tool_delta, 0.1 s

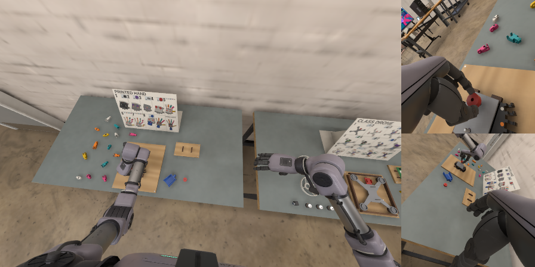R 318 645 88, 0 100 0, -96 0 28, 96, tips 15 -12 123, 26 105 124, 5 106 125, -16 106 122, -40 102 103. L -457 879 130, -1 100 0, 71 1 70, 10, tips 15 -29 124, 22 -62 126, 5 -45 63, -12 -42 56, -28 -40 51. Base. Camera 944, 0 92 39, 100 0 0

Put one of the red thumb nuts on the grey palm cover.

R500500500t500500500i500500500m500500500r500500500l500500500 L500500505500500500490t502486495i499515495m500500500r500500500l500500500 B500500500
